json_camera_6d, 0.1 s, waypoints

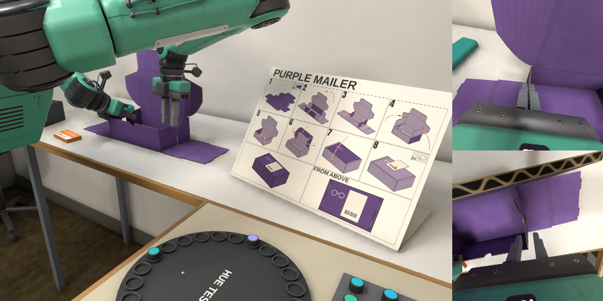R -167 -89 1001, -9 95 30, 81 25 -54, 24. L -330 -117 1177, 49 26 83, 80 23 -55, 2. Base. Camera 398, 1 -92 -38
{"right": {"position": [-0.167, -0.089, 1.001], "rotation": [0.585, -0.192, 0.788, 0.806, 0.251, -0.537], "gripper": 0.024}, "left": {"position": [-0.330, -0.117, 1.177], "rotation": [0.335, -0.937, 0.097, 0.804, 0.230, -0.547], "gripper": 0.002}, "base": [0.000, 0.000, 0.000]}

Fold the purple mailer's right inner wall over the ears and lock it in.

{"right": {"position": [-0.159, -0.090, 0.977], "rotation": [0.576, -0.258, 0.776, 0.812, 0.289, -0.507], "gripper": 0.015}, "left": {"position": [-0.330, -0.108, 1.183], "rotation": [0.325, -0.943, 0.074, 0.805, 0.235, -0.545], "gripper": 0.000}, "base": [0.000, 0.000, 0.001]}
